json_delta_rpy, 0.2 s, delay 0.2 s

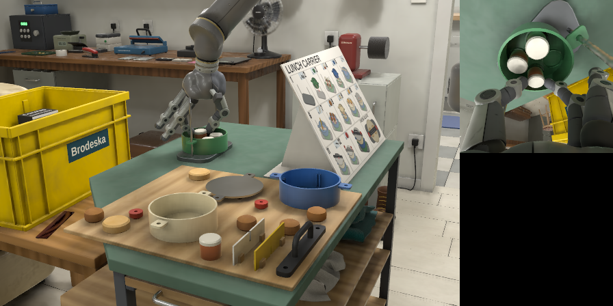R 812 -94 65, 25 -16 -95, 63 77 4, 31, tips 0 -29 176, 30 106 171, 0 25 178, -30 108 171. Base. Camera 59 1044 415, 48 -83 -30, -87 -50 -2

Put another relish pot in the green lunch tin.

{"arm": {"position": {"x": 0.4, "y": 0.3, "z": -0.7}, "grip": 0.10}}
